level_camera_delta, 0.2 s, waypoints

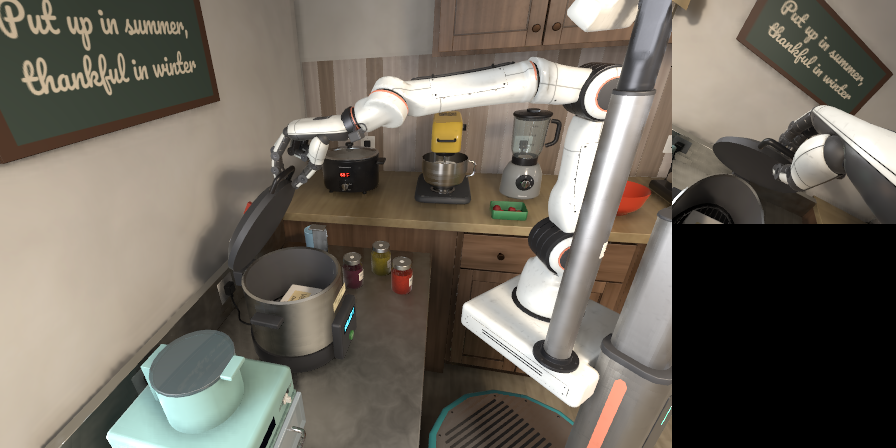R -126 286 819, -43 89 14, -84 -45 31, 21, tips 21 53 177, 34 96 179, 9 95 179, -14 57 94, -31 55 85. Camera 1600, -3 45 89, 100 7 0

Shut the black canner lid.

R539537486499500497494t500504500i500497499m500498499r499500500l500500500
